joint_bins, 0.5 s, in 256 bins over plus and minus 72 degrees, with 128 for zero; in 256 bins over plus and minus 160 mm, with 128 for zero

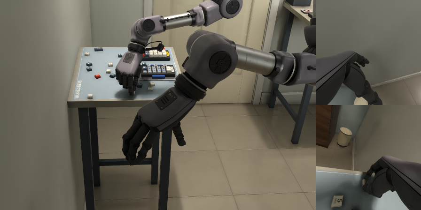R joints -13 1 97 30 -59 -54, 356 -202 19, 0 0 -100, 72 70 0, 3, tips 14 33 124, 22 59 125, 5 43 71, -11 40 62, -27 38 56. L joints 1 25 109 21 -71 8, 487 386 215, 0 0 -100, -100 0 0, 96, tips 15 12 123, 26 -105 124, 5 -106 125, -16 -106 122, -40 -102 103. Torso joints 627. Base. Camera 724 992 700, -32 -80 -51, -94 35 4

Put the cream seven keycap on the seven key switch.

107 127 153 102 141 177 0 129 129 128 128 128 128 128 128 124 128 129 124 128 129 125 128 128 128 128 128 128 255 128 128 128 128 128 128 128 128 128 128 128 128 128 128 128 128 128 128 128
